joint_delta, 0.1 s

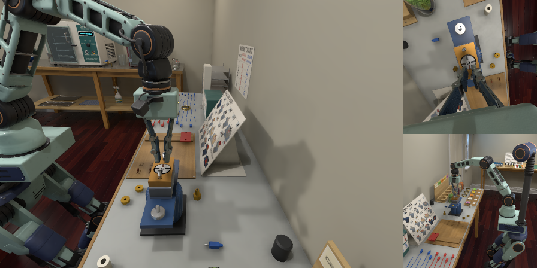R joints 3 31 -22 80 12 72 64, 552 -169 218, 0 0 -100, -100 0 0, 13. Torso joints 336. Base. Camera 631 -600 514, 6 88 -47, 100 -5 3

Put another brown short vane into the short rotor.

R491484498479493536513500 B500500500
